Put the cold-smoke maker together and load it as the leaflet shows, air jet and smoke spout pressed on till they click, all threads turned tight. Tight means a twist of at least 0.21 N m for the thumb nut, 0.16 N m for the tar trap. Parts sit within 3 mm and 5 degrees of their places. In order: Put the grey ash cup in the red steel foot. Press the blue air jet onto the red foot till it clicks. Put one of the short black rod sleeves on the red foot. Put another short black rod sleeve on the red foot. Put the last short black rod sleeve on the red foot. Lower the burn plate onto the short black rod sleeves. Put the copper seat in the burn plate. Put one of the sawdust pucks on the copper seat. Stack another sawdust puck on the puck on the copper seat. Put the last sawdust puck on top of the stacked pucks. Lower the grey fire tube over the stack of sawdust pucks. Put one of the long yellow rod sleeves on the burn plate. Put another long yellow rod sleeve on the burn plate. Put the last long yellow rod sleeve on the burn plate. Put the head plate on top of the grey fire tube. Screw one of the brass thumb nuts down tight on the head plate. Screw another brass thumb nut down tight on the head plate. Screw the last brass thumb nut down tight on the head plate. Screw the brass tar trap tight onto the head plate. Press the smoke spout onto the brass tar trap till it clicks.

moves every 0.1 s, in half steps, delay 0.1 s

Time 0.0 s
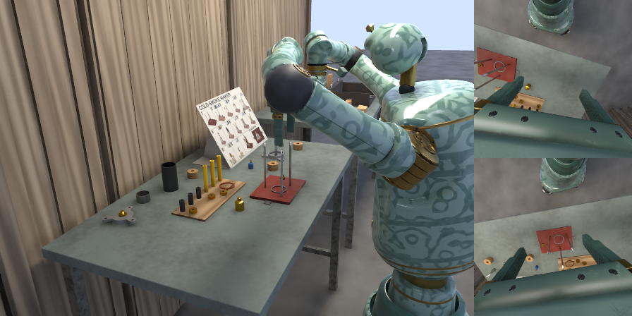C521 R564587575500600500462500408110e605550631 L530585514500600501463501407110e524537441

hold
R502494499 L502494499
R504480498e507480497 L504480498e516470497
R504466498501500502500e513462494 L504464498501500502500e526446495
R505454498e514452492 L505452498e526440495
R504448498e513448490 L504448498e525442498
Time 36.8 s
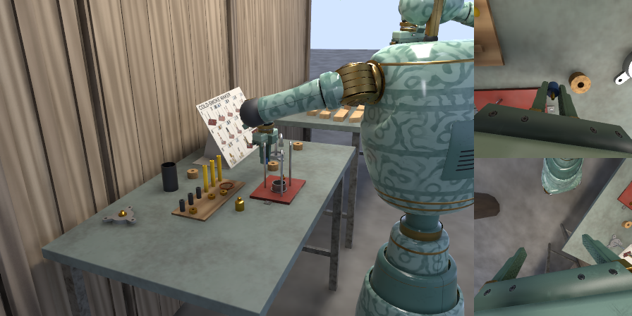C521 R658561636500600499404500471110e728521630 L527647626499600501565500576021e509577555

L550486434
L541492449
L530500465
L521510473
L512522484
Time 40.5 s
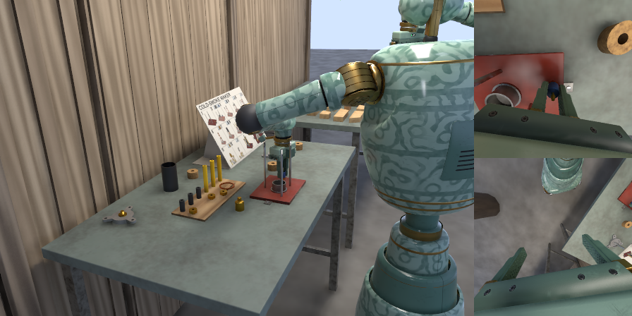C521 R658561636501600500404500472110e728521630 L539655611500600501565499576021e508580548

L502492499
hold
hold
L502492499500500500510
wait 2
L499502498
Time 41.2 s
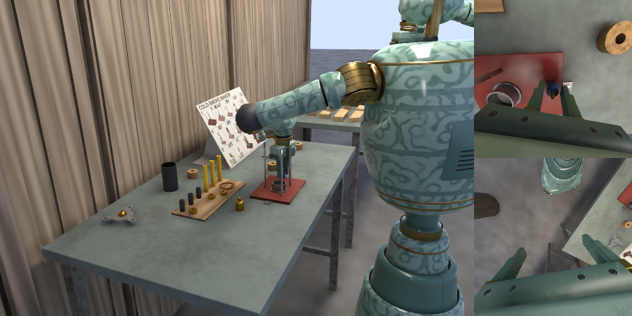C521 R658560636500600500404500471110e728521630 L539654611500600502565499576031e508580548

hold
hold
hold
L502482499
L500462500
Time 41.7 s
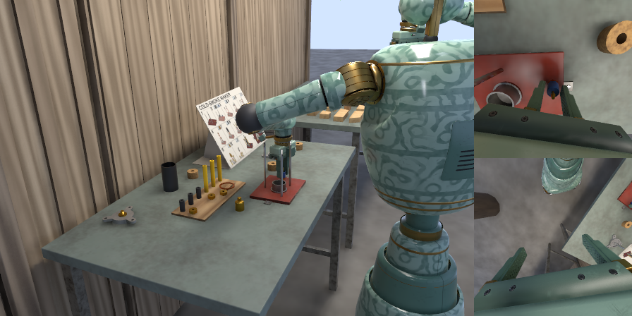C521 R658561636500600500404500471110e728521630 L539654611500600501565499576031e508580548

L497440508501500502500
L498428521505504507500
L493434553515510515500
L489448584523514523503
L488456602527518527500
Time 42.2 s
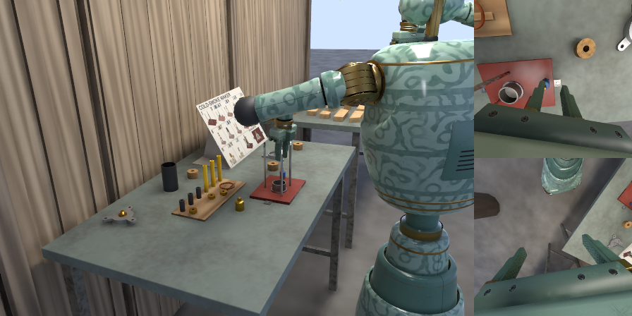C521 R658560636500600500404500471110e728521630 L538637622490599512570499572033e508575553

L488456606531520530500e518500551
L487458609533520529500e519502548
L489462608534518527500e520508541
L488464612538520527500
L490466611540520526500
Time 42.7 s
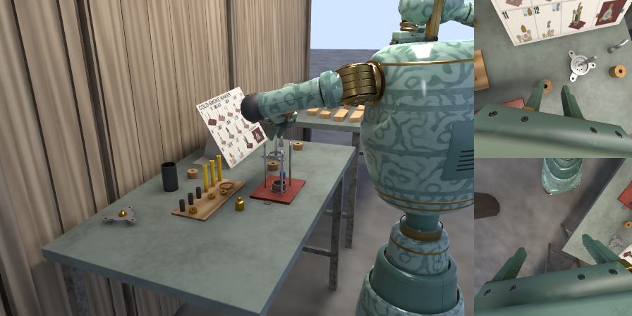C521 R658560636500600500404500471110e728521630 L534626652470585544582499558034e513576566

L492468611539520524500
L493470604538520521500
L496478580529516516500
L498488549520510511500
L499494522511506506500
